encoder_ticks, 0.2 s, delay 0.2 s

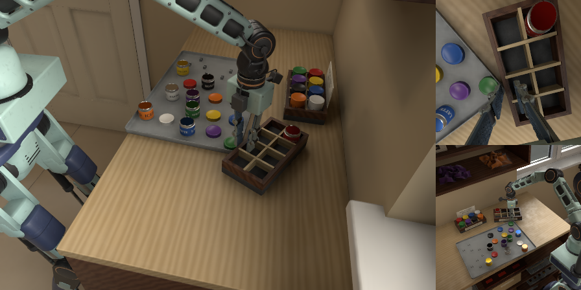R joints 15 57 34 79 -35 55 -32, 623 51 53, 1 -1 -100, 85 -53 1, 26. Torso joints 401. Base. Camera 613 -589 637, -7 72 -69, 99 12 3
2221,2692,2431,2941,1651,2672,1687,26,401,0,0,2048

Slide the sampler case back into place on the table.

2221,2694,2430,2941,1650,2672,1687,0,401,0,0,2048
